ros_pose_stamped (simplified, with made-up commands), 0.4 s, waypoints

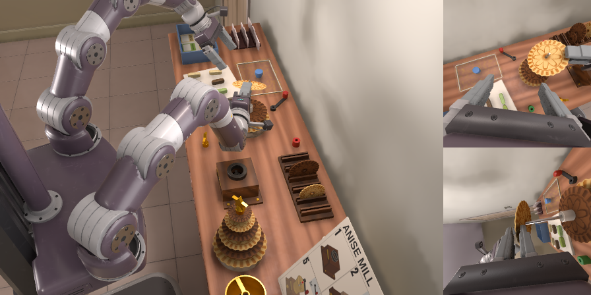R 584 202 200, 61 79 0, -1 1 -100, 16. L 590 357 226, 46 -36 -81, -69 -72 -8, 94. Base. Camera 96 -701 1035, 27 63 -73, 90 -43 -3
right_pose: {position: {x: 0.5842, y: 0.2021, z: 0.1995}, orientation: {x: -0.667, y: 0.233, z: -0.227, w: 0.670}}
right_gripper: {position: 0.0158}
left_pose: {position: {x: 0.5902, y: 0.3572, z: 0.2258}, orientation: {x: 0.877, y: -0.368, z: 0.297, w: 0.078}}
left_gripper: {position: 0.0940}
base: {forward: 0.0000, left: 0.0000, turn_left: 0.000}

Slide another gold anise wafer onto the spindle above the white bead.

right_pose: {position: {x: 0.5843, y: 0.2027, z: 0.1903}, orientation: {x: -0.688, y: 0.241, z: -0.219, w: 0.649}}
left_pose: {position: {x: 0.5902, y: 0.3571, z: 0.2258}, orientation: {x: 0.878, y: -0.368, z: 0.297, w: 0.078}}
